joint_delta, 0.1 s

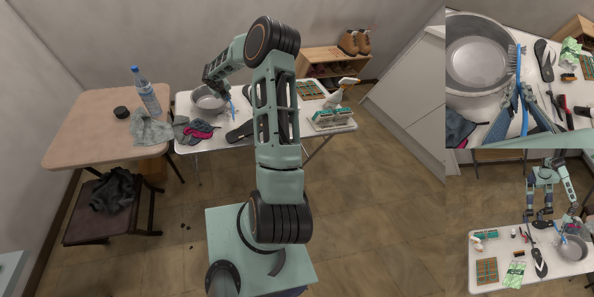R joints 9 51 27 85 103 -44 43, 726 -21 156, 47 -36 -80, 19 -85 49, 9. Torso joints 305. Base. Camera -10 124 729, 55 -9 -83, -16 -99 0

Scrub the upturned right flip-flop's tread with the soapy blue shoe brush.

R480518490473431521354491
